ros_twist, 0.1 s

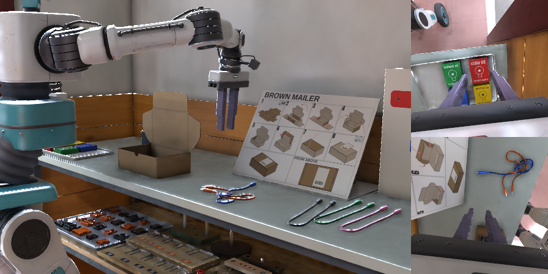R 551 -252 171, -1 8 -100, -100 -1 1, 32. L 399 537 68, 0 0 -100, -3 100 0, 64. Base. Camera -577 -1350 393, 68 72 -16, 72 -69 0

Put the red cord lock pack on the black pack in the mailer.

right_twist: {linear: {x: 0.000, y: 0.000, z: 0.000}, angular: {x: 0.00, y: 0.00, z: 0.00}}
right_gripper: {position: 0.032}
left_twist: {linear: {x: -0.008, y: 0.003, z: -0.110}, angular: {x: 0.03, y: -0.03, z: -0.04}}
left_gripper: {position: 0.064}
cmd_vel: {linear: {x: 0.000, y: 0.000}, angular: {z: 0.00}}
